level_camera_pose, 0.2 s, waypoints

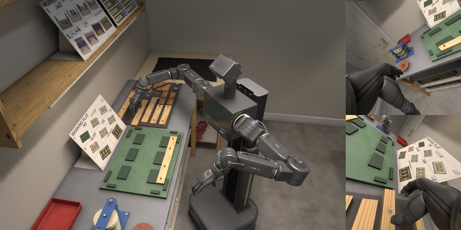R -291 1133 1588, 0 100 0, -67 0 -74, 54, tips 13 6 105, 20 72 106, 5 72 105, -8 34 56, -18 33 50. L 109 1018 806, 0 100 0, 98 0 22, 81, tips 13 10 103, 18 -89 104, 3 -90 105, -11 -90 102, -24 -88 86. Base. Camera 1243, -2 60 80, 100 3 0
R427783647500600500433500426054t500500500i500500500m500500500r500500500l500500500 L527755452500600500598500522081t500500500i500500500m500500500r500500500l500500500 B500500500

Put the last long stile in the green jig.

R407784683500600501400500493054t500501500i499500500r500500499
